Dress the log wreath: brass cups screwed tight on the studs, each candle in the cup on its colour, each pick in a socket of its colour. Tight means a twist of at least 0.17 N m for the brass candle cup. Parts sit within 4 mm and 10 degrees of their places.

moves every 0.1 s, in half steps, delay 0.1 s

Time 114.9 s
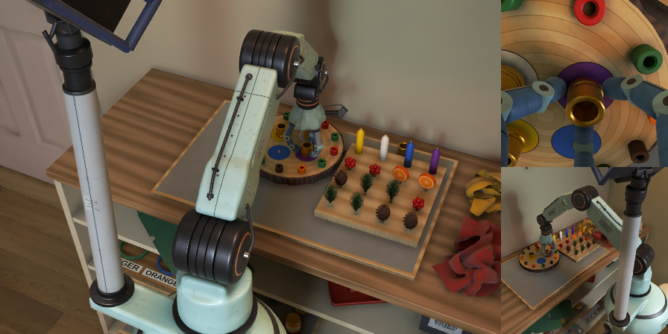C543 R527799592501600500451500413036t500474646i523513646m477513646e502683527

R500500500500506502500
R500500500500516502500t500504500i496498500
R500500500500528500500t500504500i496497500m503498500
R500500500500538500500t500504500i501500500m503498500
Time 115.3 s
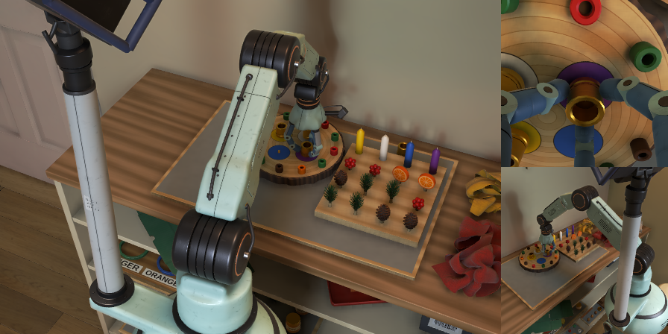C543 R527799592500600500446500416030t500477646i520512647m480512646e503683527

R500500500500550500500t500499500m501499500
R500500500500576500500t500503498i493497497m504498498
R500500498500598500500t500507497i489494496m508495496
R500500498500606500500t500509496i487493495m510494495
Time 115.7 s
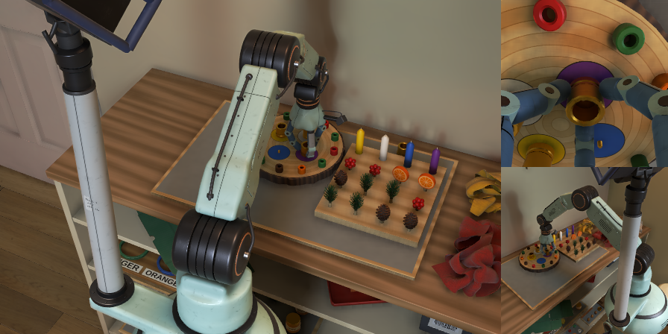C543 R527799592500600500417500445029t500478646i520511647m481512646e502683527

R500500500500610500500t500510496i488493494m511493494
R500500500500612502500t500510496i487493494m512492494
R500500500502610502500t500510496
R500500500500610500500
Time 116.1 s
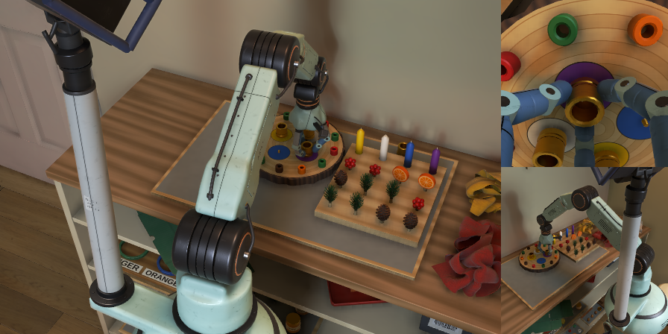C543 R527799592501600500401501513026t500479646i518510646m482511646e503683527

R500498500500610500500
R500500500500608500500
R500500500502610500500
R498500500502612502500
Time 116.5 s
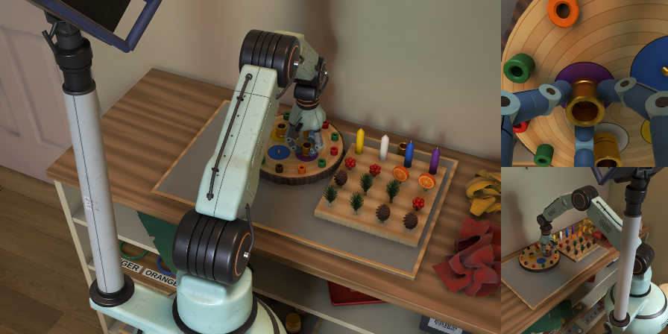C543 R527799592501600500452501588026t500480646i518510646m481511646e502683527

R500500500500612502500
R500500500500610500500
R500500500500610500500i488492494
R500500500502610502500
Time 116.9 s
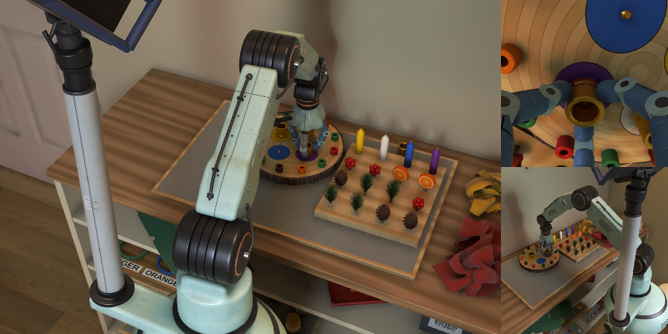C543 R527799592500600500533500594026t500479646i518510646m481510646e502683527

R500500500502610500500
R500500500500610500500
R500500500500610502500
R500500500500610502500
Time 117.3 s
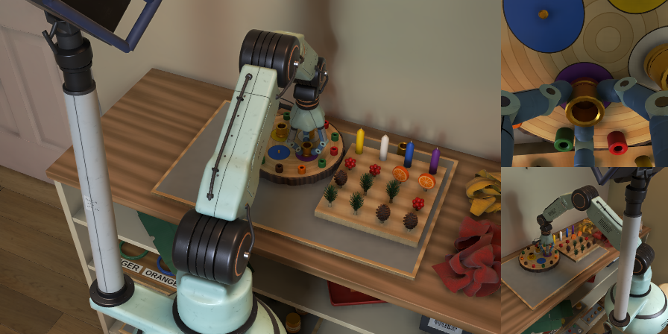C543 R527799592500600500592500538026t500479646i518510646m481510646e502683527

R500500500500610500500
R500500500500610500500
R500500500500610500500
R500500500500610500500
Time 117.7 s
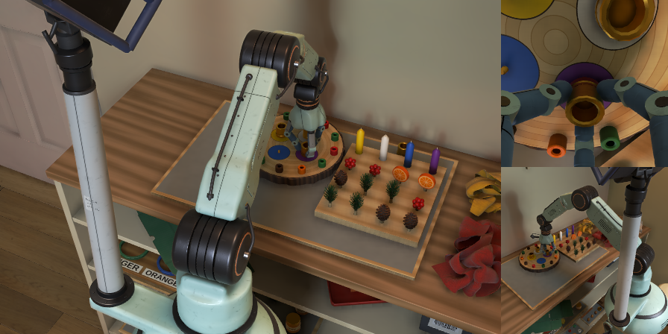C543 R527799592500600500591500458026t500479646i518510646m481510646e503683528

R500500500500610500500
R500500500502610500500
R500500500502608500500
R500500500500584500500
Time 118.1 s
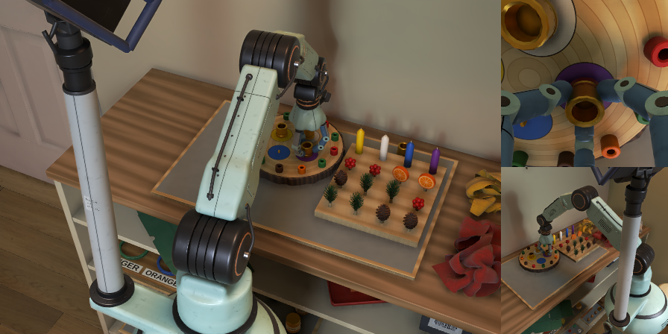C543 R527799592500600500529500404026t500479646i518510646m481510646e502683527

R500500500500558500500
R500500500500532500500t500509496i490492495m509493495
Rt500507497i493494496m507494496
hold
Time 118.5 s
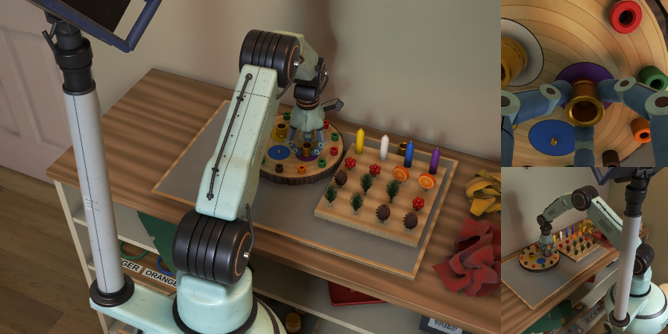C543 R527799592501600500482500402026t500479646i518510646m481510646e502683527

hold
R500500502500498500500t500504499i496497499m504497499
R500500500500494500500t500501500i499500500m501500500
R500500500500480500500t500498500i502501500m498501500
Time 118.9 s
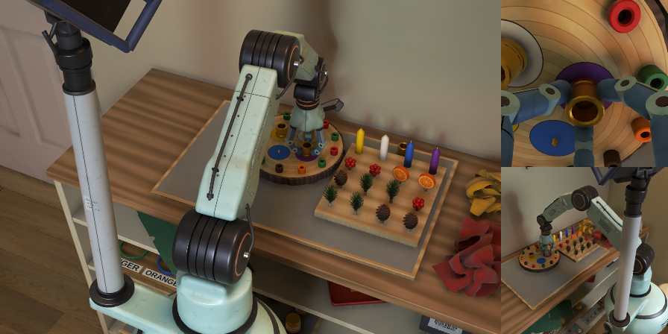C543 R527799592501600500482500402027t500479646i519510646m481510646e502683528

R500500500500466500500t500496500i503501500m497502500
R500500500500450500500
R500500500500436500500i502501500m499501500
R500500500500416500500t500499500m499501500
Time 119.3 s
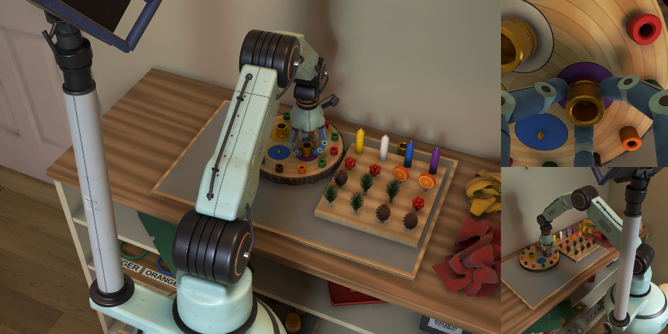C543 R527799592500600500507500400033t500475646i521511647m478512646e502683527

R500500500500400500500t500499500i501501500
R500500500500392500500t500499500i501501500
R500500500500390498500i501501500
R500500500500390498500
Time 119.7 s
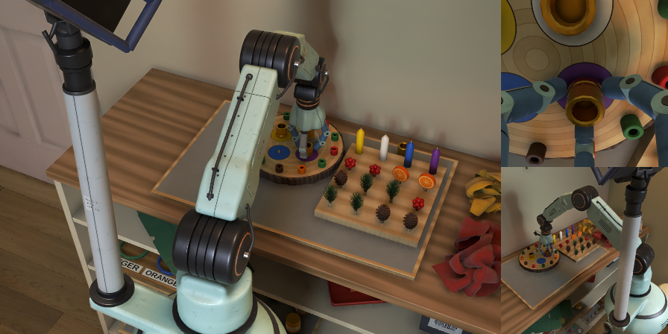C543 R527799592500600500578500437036t500474646i523512647m477513646e503683527

R500500500498390500500
R500500500498390500500
R500500500500390500500
R500500500500390500500
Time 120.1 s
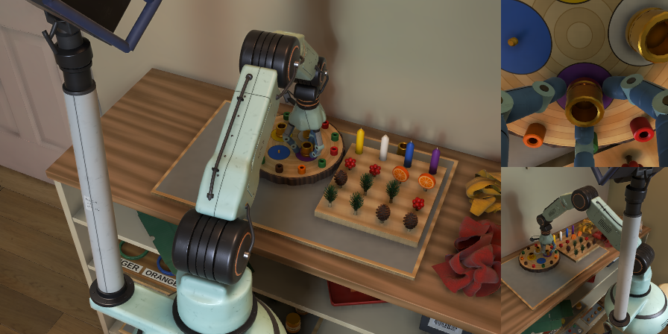C543 R527799592500600500599500515036t500474646i523513647m477513646e502683528

R502500500500390498500
R500500500500390498500
R500500500500390500500
R500500500500390500500
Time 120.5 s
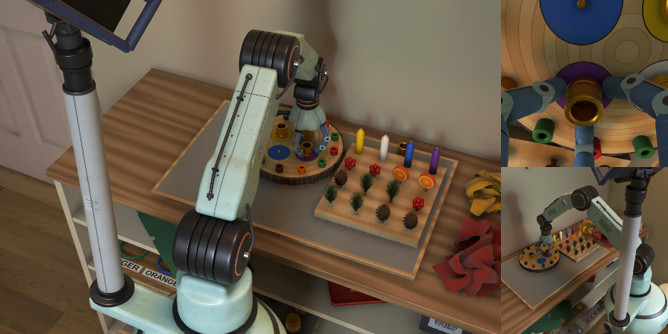C543 R527799592501600500554500584036t500474646i523513647m477513646e502683527

R500500500500392500500
R500500500498390498500
R500500500498390498500
R500500500500388500500
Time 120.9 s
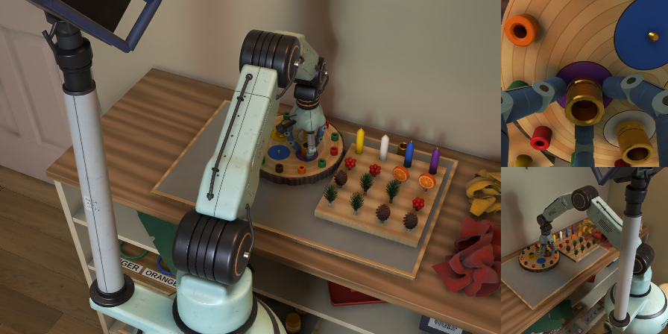C543 R527799592501600500474500597036t500474646i523513647m477513646e503683527

R500500500500392500500
R500500500500392498500
R500500500500390498500
R500500500498390500500
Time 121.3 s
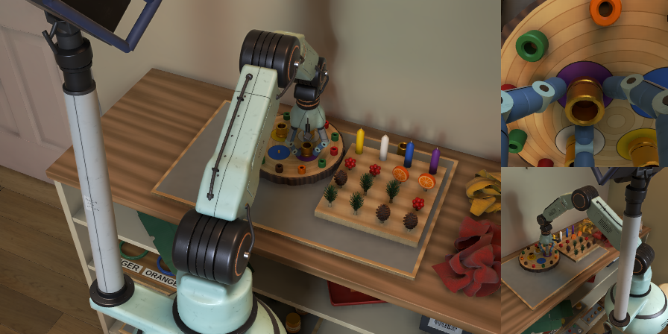C543 R527799592500600500411500546036t500474646i523513647m477513646e503683527

R500500500498394500500
R500500500500408500500
R500500500500428500500
R500500500500460498500
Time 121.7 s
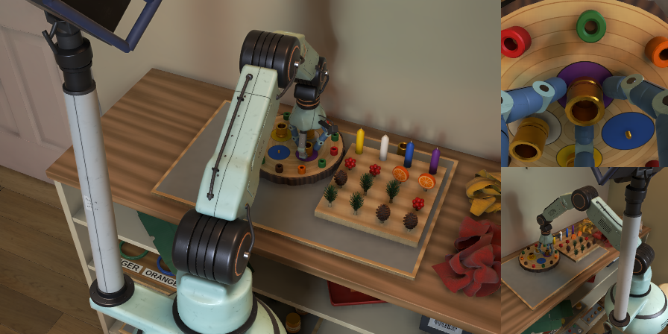C543 R527799592500600500403500474036t500474646i523513647m477513646e503683528

hold
R500500500500498500500
R500500500
hold
Rt500505500i495498500m503498500
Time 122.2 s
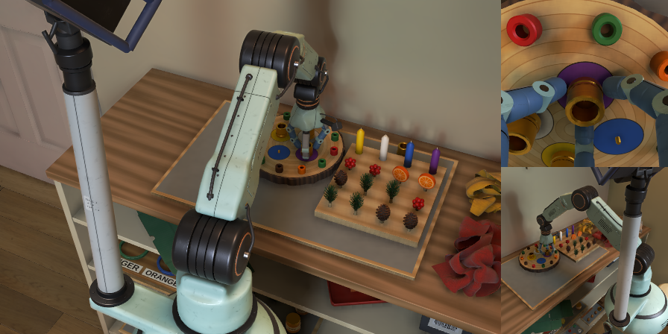C543 R527799592500600500407500463036t500474646i523513647m477513646e502683528

hold
R500500500500502500500t500505500i495498500m503498501
R500500500500504500500t500505500i495497500m504498501
R500500500500508500500t500499500i500500499m504498500
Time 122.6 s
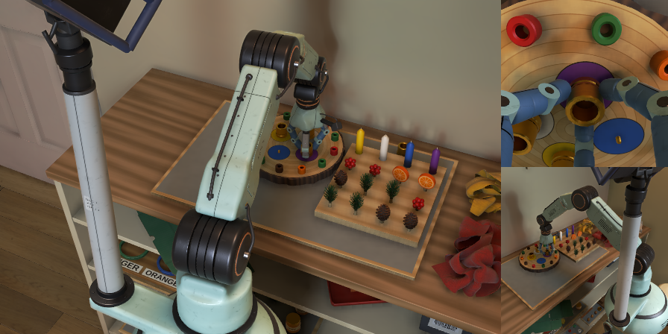C543 R527799592500600500407500464029t500478647i520512647m480511647e502683528

R500500500500520500500t500504499i495497498m505498498
R500502500500534500500t500512495i485491492m514492493
R500502500500548500500t500516492i479489489m518489489
R500500500502562500500t500515493m517489490
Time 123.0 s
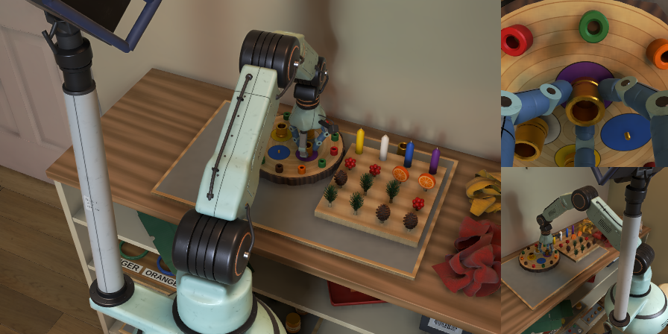C543 R527799592500600500401500483026t500480647i519510647m482511647e502683528

R500500500502582500500i481490490
R500500500500600502500
R500500500500608502500t500516492i479488488m519488489
R500500500500612500500t500518491i477487486m521487487
